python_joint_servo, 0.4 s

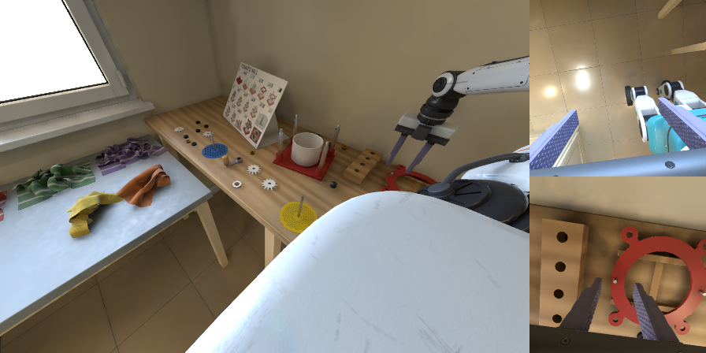R joints 41 124 -77 80 122 -67 42, 126 -730 72, 0 0 -100, -100 0 0, 51. L joints 3 126 39 123 -37 99 -131, 257 270 308, 0 0 -100, 0 -100 0, 128. Torso joints 391. Base. Head -46 43. Camera 128 -59 465, 51 -52 -68, -72 -70 0
right.servo_j([0.717, 2.162, -1.351, 1.389, 2.138, -1.175, 0.733])
right.gripper.move(0.051)
left.servo_j([0.048, 2.190, 0.687, 2.145, -0.650, 1.721, -2.279])
left.gripper.move(0.128)
torso.move(0.391)
base.move(0.000, 0.000, 0.000)
head.move(-0.798, 0.750)

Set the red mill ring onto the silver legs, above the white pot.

right.servo_j([0.737, 2.109, -1.433, 1.386, 2.128, -1.092, 0.738])
right.gripper.move(0.046)
left.servo_j([0.049, 2.189, 0.686, 2.145, -0.650, 1.721, -2.279])
head.move(-0.797, 0.750)
